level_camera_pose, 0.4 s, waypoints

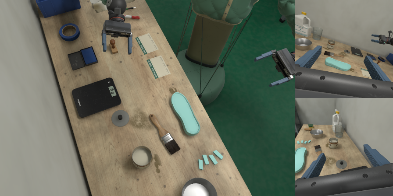R -111 878 651, 5 24 -97, -93 -34 -13, 98. L 492 869 545, -93 7 -37, -37 -12 92, 110. Camera 1179, 2 90 44, 100 -2 0
R472719413505524403407466487098 L623717386407507463463488592110

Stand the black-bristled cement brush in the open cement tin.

R484730399520535408412466468090 L623717386407507464463488592110
